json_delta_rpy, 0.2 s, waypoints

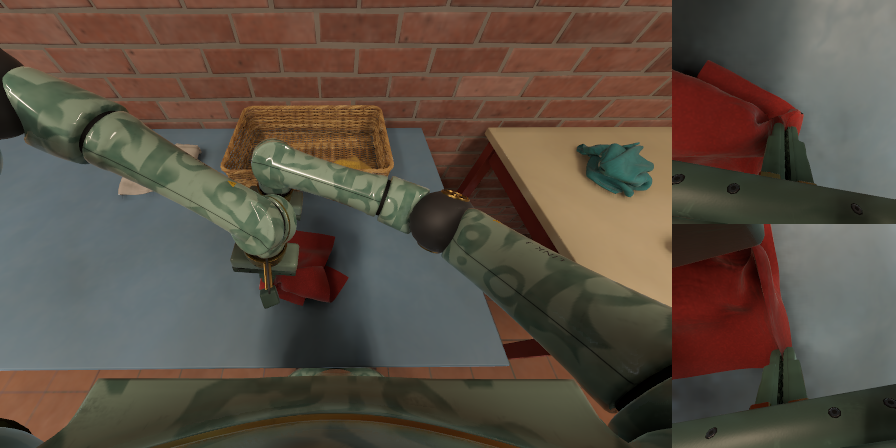R 469 150 27, -1 21 -98, -2 98 21, 2. L 340 147 28, -1 21 -98, -1 98 21, 2. Base. Head 0 56. Camera 164 0 497, 56 0 -83, 0 -100 0

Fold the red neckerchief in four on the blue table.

{"right": {"position": {"x": 0.5, "y": 0.1, "z": -0.6}, "grip": 0.20}, "left": {"position": {"x": 0.5, "y": 0.1, "z": -0.5}, "grip": 0.20}, "base": {"forward": -0.1, "left": -0.2, "turn_left": 0.0}}
